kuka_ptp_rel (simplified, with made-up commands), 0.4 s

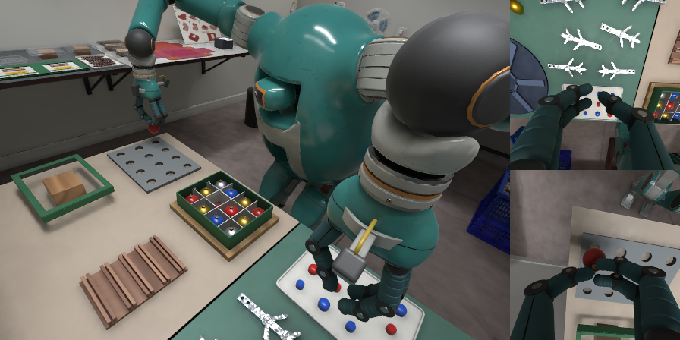R joints 113 91 -105 128 91 -65 -56, 390 -296 83, 0 0 -100, -41 91 0, 0, tips 0 -10 130, 12 9 131, -12 5 129. L joints 122 110 -97 112 -75 86 -53, 403 441 208, 0 0 -100, 21 -98 0, 7, tips 0 13 146, 12 -12 147, -12 -12 146. Torso joints 417. Base. Camera 601 502 478, -52 -63 -58, -81 58 10

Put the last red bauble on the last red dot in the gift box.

R: PTP_REL {A1 0.73, A2 0.42, A3 0.67, A4 0.04, A5 1.08, A6 -1.04, A7 -0.42}
R: GRIP(0.0)
L: GRIP(7.1)
